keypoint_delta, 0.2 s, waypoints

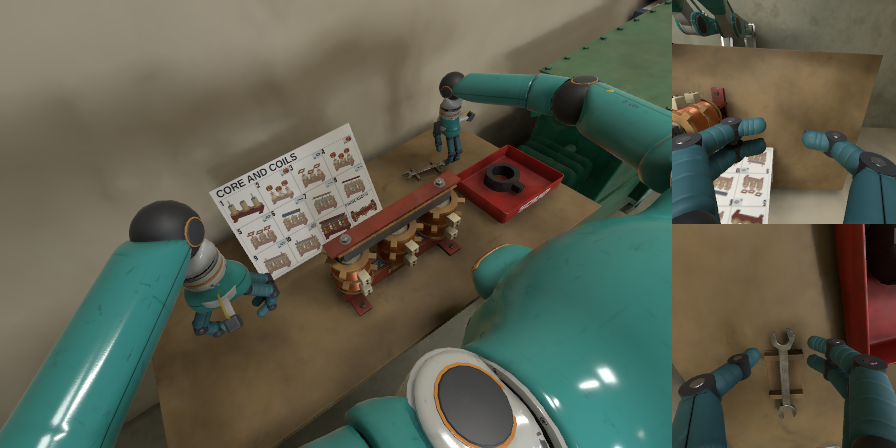R 256 696 819, 2 100 0, 31 0 -95, 51, tips 0 -35 145, 12 34 146, -12 33 146. L -227 472 199, 0 100 -2, -86 -1 -51, 34, tips 0 26 129, 12 -25 131, -12 -25 130. Base. Camera 755, -12 77 63, 99 16 0

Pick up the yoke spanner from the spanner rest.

R503517502499500506502500497t500500500i500500500m500500500 L500500500t500500500i500499500m500500500 B500500500
